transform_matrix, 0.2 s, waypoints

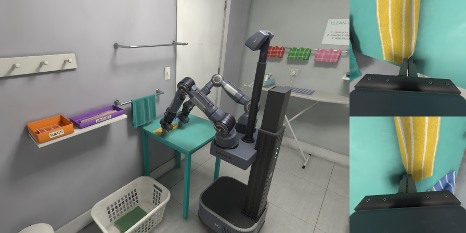R 576 48 22, 40 0 -92, 92 0 40, 2. L 576 249 23, 41 0 -91, -91 0 -41, 3. Base. Camera -467 1231 796, 62 -67 -40, -73 -68 1
right matrix: -0.001 0.915 0.403 0.576 1.000 0.002 -0.001 0.048 -0.001 0.403 -0.915 0.022; gripper: 0.002
left matrix: 0.001 -0.913 0.408 0.576 -1.000 0.000 0.004 0.249 -0.003 -0.408 -0.913 0.023; gripper: 0.003
base: 0.000 0.000 0.000

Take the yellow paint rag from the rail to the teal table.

right matrix: -0.002 0.916 0.402 0.575 1.000 0.002 -0.001 0.048 -0.002 0.402 -0.916 0.023; gripper: 0.012
left matrix: 0.001 -0.913 0.407 0.576 -1.000 0.000 0.003 0.249 -0.003 -0.407 -0.913 0.024; gripper: 0.018
